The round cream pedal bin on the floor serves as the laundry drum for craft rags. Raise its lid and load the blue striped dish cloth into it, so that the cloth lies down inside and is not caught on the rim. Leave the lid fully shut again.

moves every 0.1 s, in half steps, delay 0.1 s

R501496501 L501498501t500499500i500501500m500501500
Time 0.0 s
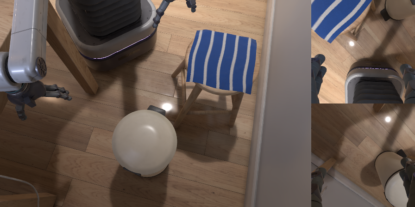C570 R411669309500600500586500550126t500425646i512574647m488574647e417595402 L515657388500600500414500450126t500575645i512426647m488426647e488603479

R514492498t500506500i500494500m500494500 L509494498499506501500t500494500i500506500m500506500
R533484492501500501500t500512500i500489500m500489500 L522486494496514501500t500488500i500512500m500512500
R554478489504500504500t500511500i500489500m500489500 L537478491493524501500t500488500i500512500m500512500
R572472484507498505500t500510499i500490499m500490499 L549474486493530501500t500490500i500511500m500511500
R575470482507494507500t500507500i500489500m500489500 L556474482493534501500t500493500i500511500m500511500
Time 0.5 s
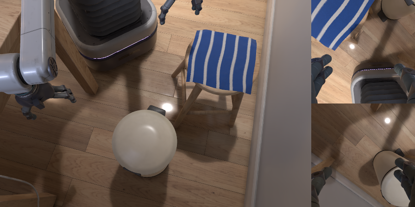C570 R420666307498600503586500551109t500436646i512562647m488562647e419593400 L521654386499600497408498462108t500563646i512438647m488438647e492603479

R563470484508486512500t500506500i500489500m500489500 L558474478493536501500t500495500i500511500m500511500
R543476491509478513500t500505500i500488500m500488500 L558474475494536500500t500495500i500509500m500509500
R520482493509474513500t500506500i500496500m500496500 L560474471496536498500t500494500i500504500m500504500
R506488498509474513500t500507500i500496500m500496500 L560476468496536498500t500493500i500503500m500503500
R501488499510474515500t500508500i500497500m500497500 L561476467496536498500t500499500i500504500m500504500
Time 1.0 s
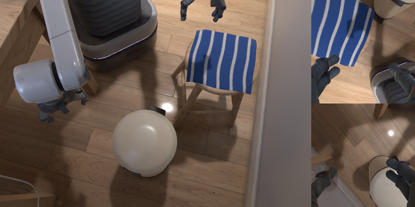C570 R432661303487599509577505563087t500445646i512549647m488549647e423586391 L536648379497600493400497492088t500555646i512450647m488450647e507602473

R500488500512474513500t500501500i500496500m500496500 L562478464497536497500t500489500i500513499m500513499
R501490499511474512500t500510500i500487499m500487499 L563480460499534496500t500498500i500501500m500501500e563470457
R500490497511474512500t500501500i500499500m500499500 L563480457500536494500t500493500i500503500m500503500
R500490500512476511500t500506500i500497500m500497500 L559484458502534496500t500502499i500494500m500494500
R500490500511480509500t500499499i500505500m500505500 L553484463502528496500
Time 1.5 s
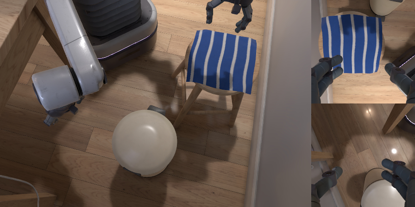C570 R432658302470594514556506582070t500454646i512541647m488541647e423582384 L555643367498600493405500530074t500547646i512456647m488456647e523595463

R500492500508486506500 L540488473500522497500
R499494501505492503500t500498500 L522492486500514500500
Rt500499500 L507494493
hold
hold
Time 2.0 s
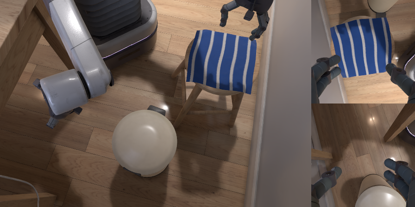C570 R432657302465592517548503588075t500453645i512545646m488545646e424579380 L563642361498600494410501543079t500549645i512453646m488453646e530589455

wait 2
R500496503
R500494503 L497494503
R498494504
hold
R500496503
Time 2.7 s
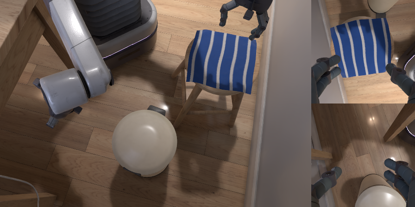C570 R432657303465592517548503587075t500453645i512545646m488545646e424580381 L562641362498600494410501543080t500549645i512453646m488453646e530589455

hold
hold
R501494501
R509492498497498500500
R522490494495498497500
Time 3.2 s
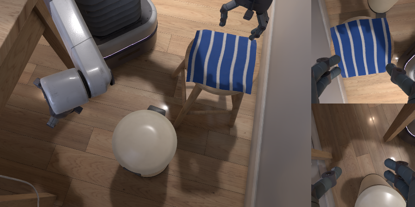C570 R433657302465592516548503588075t500453645i512545646m488545646e424579380 L562641362498600494410501543080t500549645i512453646m488453646e530589455

R535486491493498493500
R545482487492496491500e506484486
R555480486492496491500e504484483
R565476485492494488500e507482483
R574472487491494487500e509482486
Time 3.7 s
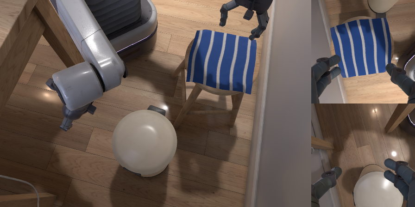C570 R445653298471595509546506589075t500453645i512545646m488545646e426577379 L562641362498600494410501543080t500549645i512453646m488453646e530589455

R583470491490494485500e512478487
R590470495490492482500e513476488
R595468498490492482500e515474487
R596470506491492484500e514474485
R600470513493492483500e515474487
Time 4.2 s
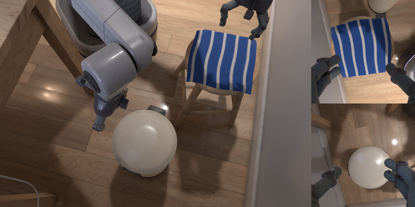C570 R470646296484599498540508591075t500453645i512545646m488545646e429573377 L562641362498600494410501543080t500549645i512453646m488453646e530589455

R597472521495492483500e516474488
R598474528498492483500e516474488
R590480535499492484500e516474488
R581486540499494487500e515474490
R571490544501496489500e515472490
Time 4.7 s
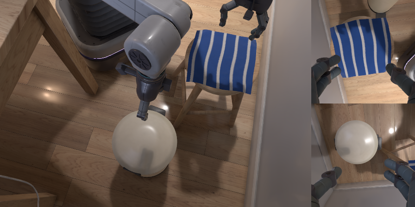C570 R498641303498600494534506594075t500453645i512545646m488545646e432568375 L562641362498600494410501543080t500549645i512453646m488453646e530589455

R560496546505496490500e516474491
R550502550506496492500e517476493
R540510550506498495500e516476494
R529512544506502498500e516476494
R517518544507504499500e514478495
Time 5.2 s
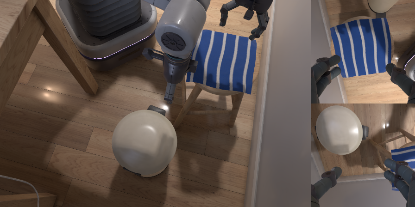C570 R512642314504600497532501595075t500453645i512545646m488545646e434563373 L562641362498600494410501543080t500549645i512453646m488453646e530589455

R506520537508506500500e513480497
R498518531507508502500e513480497
R490522528505508503500e511484498
R485520522505508503500e511484501
R479518516504510504500e511486501
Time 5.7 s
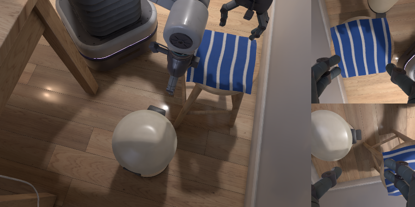C570 R514649324502600503538496592075t500453645i512545646m488545646e435559370 L562641362498600494410501543080t500549645i512453646m488453646e530589455

R477516513504512504500e510488502
R477514507504510504500e511490503
R477512504501510504500e511492503
R479508503501510504500e508494503
R479504503503508503500e508496506
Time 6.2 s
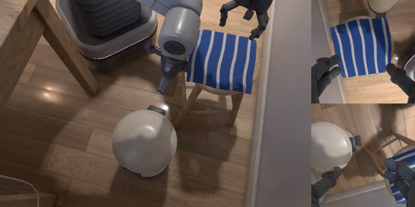C570 R509655325498600506548496588075t500453645i512545646m488545646e435556368 L562641362498600494410501543080t500549645i512453646m488453646e530589455

R480506502501506501500e508500506
R484502501500504503500e508498506
Re509500508
R494496505500502500500
hold
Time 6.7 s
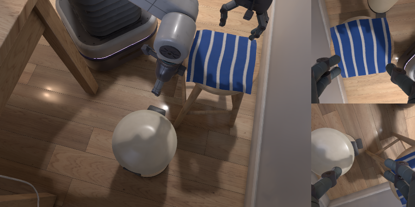C570 R507657325496600507552496585075t500453645i512545646m488545646e435554367 L562641362498600494410501543080t500549645i512453646m488453646e530589455

hold
hold
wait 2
R494500502e510514515 L499502501
R494514505e501534507 L497514503501500499500e495514491
R494530508501500501500e486558491 L497530503e491538490
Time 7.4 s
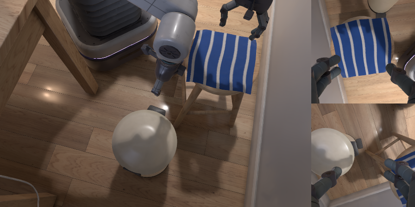C570 R506657325496600507552496585075t500453645i512545646m488545646e435555367 L562642362498600494410501543080t500549645i512453646m488453646e530589455

R496542504e479574479 L497544503e491558490
R497550500e481580479 L499550501e491562490
R497548500500500500500e485578484 L499548501501500501500e492560488
R497544503e487574482 L499542501e495558488
R498538504e484570479 L499538501e496560490
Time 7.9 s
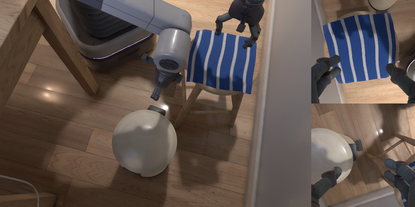C570 R505670325495600508552496585075t500453645i512545646m488545646e429574362 L562655362498600495410500543080t500549645i512453646m488453646e527604454

R497536503e484570479 L497538503e496560490
R499536501501500499500e488568481 L499538501e496560490
R499538501e490568482 L499536501e498560489
R499536501e490570482 L499534501e498560489
R500532503e490570482 L500532500e499560487
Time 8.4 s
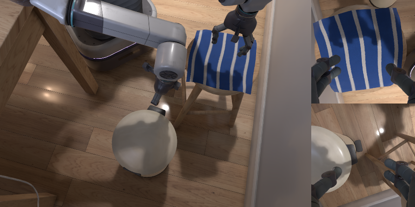C570 R505682326496600509552495585075t500453645i512545646m488545646e423593356 L562667362498600495410500543080t500549645i512453646m488453646e525621453

R499532501e491570484 L500532500e498560486
R497532500e492572485 L500532500e495560486
R496502496500500500500 L491520502e503496497
R497502497
hold
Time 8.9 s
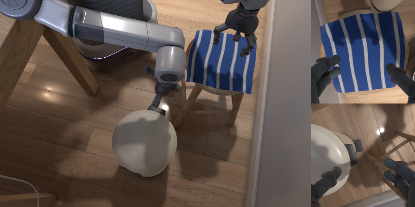C570 R506686325496600508552495585075t500453645i512545646m488545646e420601353 L562667361499600494410501543080t500549645i512453646m488453646e525628451

R498498504
L497500503
Re507492496
R499498501e508476485
Re513462478 L499496501
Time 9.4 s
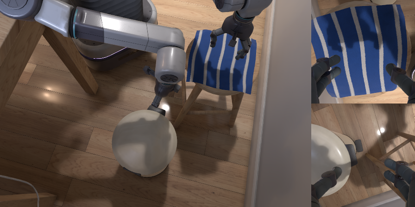C570 R506686326495600508552496585075t500453645i512545646m488545646e420601352 L562671362498600495410500543080t500549645i512453646m488453646e525629452

Re514458480
Re517456483
Re521456484
Re522458486
Re525458492
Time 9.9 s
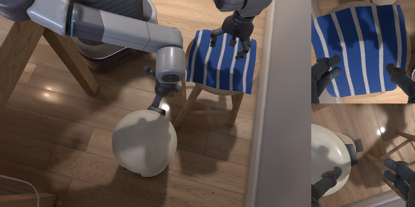C570 R506686325496600508552496585075t500453645i512545646m488545646e423589346 L562671362498600495410500543080t500549645i512453646m488453646e525629452

Re527460495
Re524470500
R497498503
hold
hold
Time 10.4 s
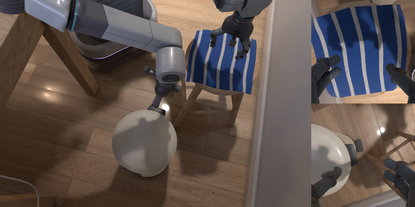C570 R506686325496600508552496585075t500453645i512545646m488545646e427579343 L562671362498600495410500543080t500549645i512453646m488453646e525629452

hold
R497504503494500502500
R494514502486498505500
R494520505478498506500
R494524505474498507500
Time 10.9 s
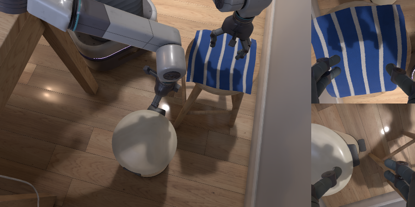C570 R505689325493600501552503585075t500453645i512545646m488545646e427580344 L562671362498600495410500543080t500549645i512453646m488453646e525629452

R491528505471496510500
R491530505470496511500
R491528505471498510500
R493526504474498510500
R493522504478498509500e522532531
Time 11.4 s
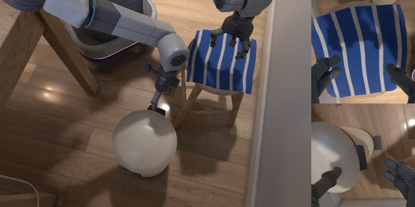C570 R503697326484595474548530582075t500453645i512545646m488545646e433583348 L562671362498600495410500543080t500549645i512453646m488453646e525629452

R494516505481498506500e514532528
R496508504e507522517
L499498501
hold
hold
hold
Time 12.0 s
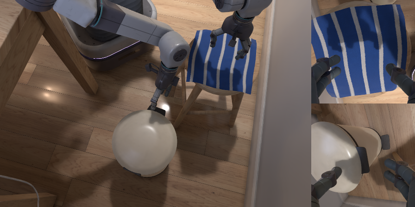C570 R502700326481592464546540579075t500453645i512545646m488545646e436588352 L562671362498600495410500543080t500549645i512453646m488453646e525629452

hold
R497496500
R496496498
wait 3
R496506498490500504500e507524520
R493518498481498506500e511544536
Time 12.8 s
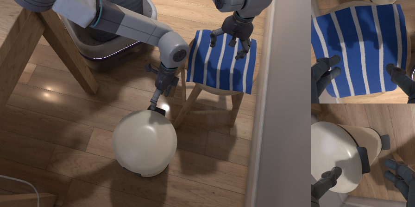C570 R502700326481592464546540579075t500453645i512545646m488545646e435588352 L562671362498600495410500543080t500549645i512453646m488453646e525629452

R489530499474498510500e517556552
R489532494470498511500e523562568
R488536492468496512500e525566582
R485528486471496510500e525560588
R482516476481498506500e512546567
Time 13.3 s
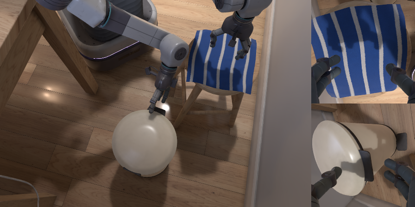C570 R500708323474578444540562568075t500453645i512545646m488545646e439602366 L562671362498600495410500543080t500549645i512453646m488453646e525629452

R481502466491500502500e501526534
R485500474e499514514
R490496485
R493484493
R496478498503498500500
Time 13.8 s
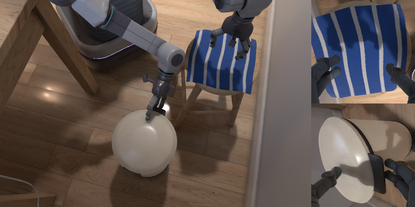C570 R496711316472572437537569562075t500453645i512545646m488545646e440608373 L562671362498600495410500543080t500549645i512453646m488453646e525629452

R496470498507498499500
R496460493511498498500
R494446484516496497500
R493430477520496496500
R492416470523494496500e455442428
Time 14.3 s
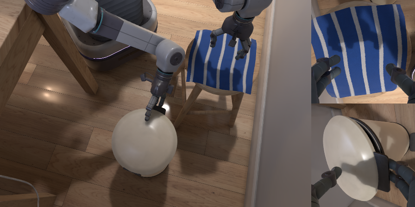C570 R496702314475577442536563569076t500453645i512546646m488547646e432601359 L562671362498600495410500543080t500549645i512453646m488453646e525629452

R491408465526492496500m500497500
R490406458526490496500
R489410451524488497500
R486414445521486497500
R484420442521486497500
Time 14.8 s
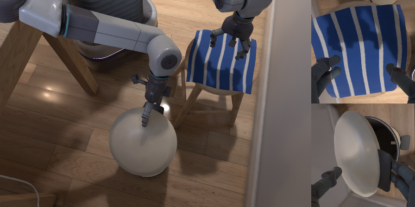C570 R494679304482590459532545584076t500454645i512546646m488546646e418585342 L562671362498600495410500543080t500549645i512453646m488453646e525629452

R483422435520484498500m500498501e473454476
R480428432519484497500i500498500e481458482
R475434426516482497500m500501500e481464485
R470442427513480497500i500497501e485472489
R463450423511480498500
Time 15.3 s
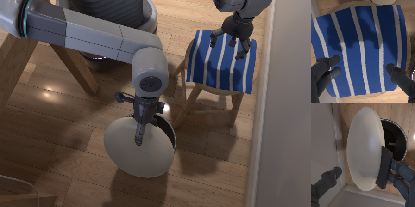C570 R489660287490596473519528594075t500454645i512547646m488544647e408573335 L562671362498600495410500543080t500549645i512453646m488453646e525629452

R459454424511478498500
R459468427509476498500
R460478425506478498500i500498500
R467492433504480499500
R473502446501482499500i500498499
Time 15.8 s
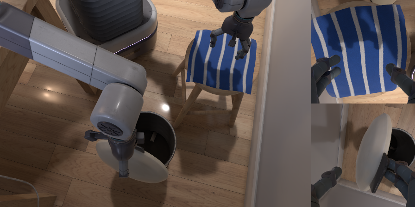C570 R479651265497598481499519598075t500454645i512545647m488546647e405569333 L562671362498600495410500543080t500549645i512453646m488453646e525629452

R477508456501484499500i500499499
R482508468500486500500
R490504482
Ri500501500
R498496504499498499500
